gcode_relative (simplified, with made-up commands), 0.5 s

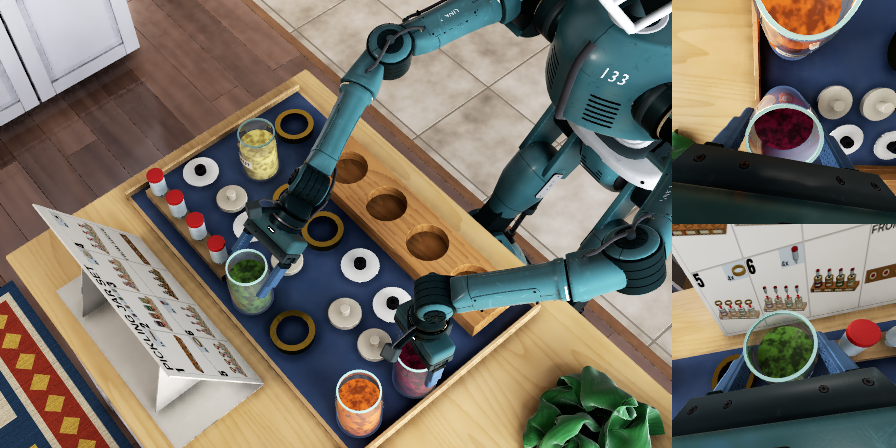R 773 -105 94, 76 13 -64, 16 -99 -1, 82. L 608 201 90, 9 0 -100, -5 -100 0, 81. Base. Camera 1039 682 1497, -28 -47 -84, -84 54 -2

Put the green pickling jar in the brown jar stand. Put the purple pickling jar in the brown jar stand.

T1 G91 G1 X-8.6 Y0.3 Z24.3 A-0.2 B0.0 C3.7 S69.0
T2 G91 G1 X-8.2 Y-4.1 Z21.3 A0.0 B-0.3 C-0.5 S69.0
